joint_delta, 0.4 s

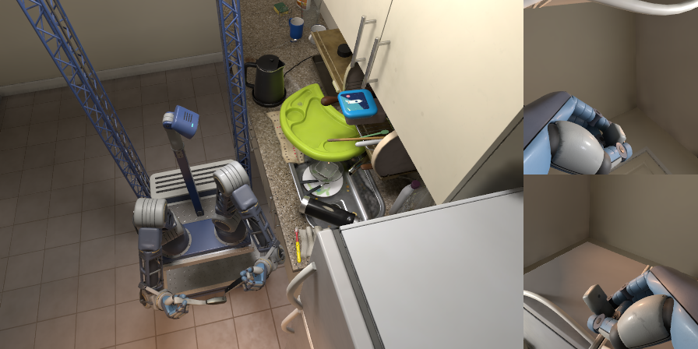R joints -20 13 -33 136 -41 -112 144, 591 -54 1056, -11 75 65, 99 0 16, 0, tips 16 33 103, 14 50 105, 3 27 82, -8 30 88. L joints 54 4 30 132 -49 -101 156, 582 145 1119, -2 -72 69, -99 -7 -11, 0, tips 13 -32 102, 15 -45 103, 4 -31 72, -6 -32 78. Torso joints 271. Camera 938 139 2238, -53 11 -84, 22 98 -1

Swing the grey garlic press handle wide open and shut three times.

R465451506494463602451500t504536476i508463476m501512512r496514509 L486486504504467527451500t504467479i507532476m501497508r498498505
